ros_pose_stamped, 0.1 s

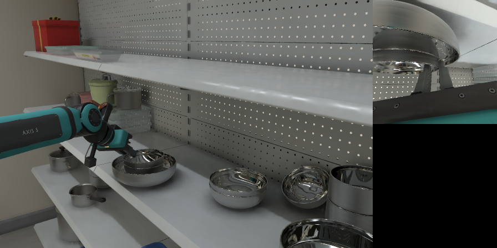R 459 202 75, 72 26 -64, -47 87 -18, 15. Camera 25 -695 430, 57 78 -26, 81 -59 0
pose: {position: {x: 0.4591, y: 0.2017, z: 0.0754}, orientation: {x: -0.257, y: 0.870, z: 0.024, w: 0.421}}
gripper: {position: 0.0152}

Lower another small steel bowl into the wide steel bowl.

pose: {position: {x: 0.4630, y: 0.2056, z: 0.0821}, orientation: {x: -0.238, y: 0.872, z: 0.029, w: 0.427}}
